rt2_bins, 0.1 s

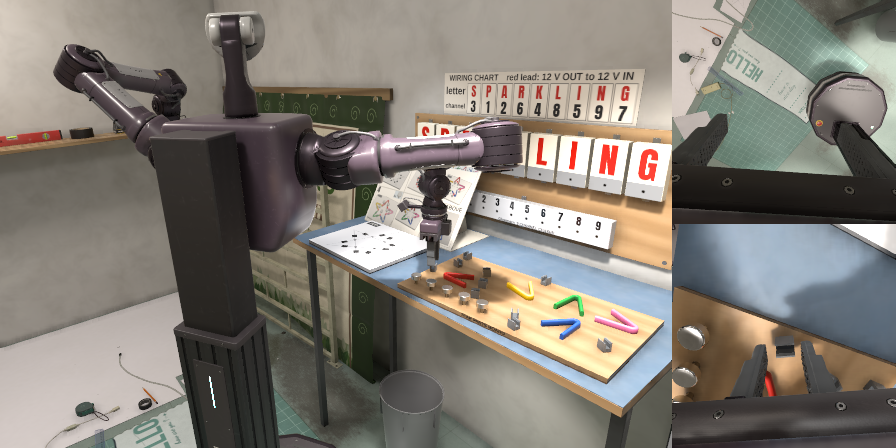R 365 -361 50, 0 0 -100, 100 -3 0, 33. L 327 463 271, 0 0 -100, 0 -100 0, 110. Base. Camera -777 -601 571, 86 40 -33, 40 -91 -5

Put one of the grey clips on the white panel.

0 129 127 125 128 128 128 178 128 128 128 128 128 128 0 128 128 128
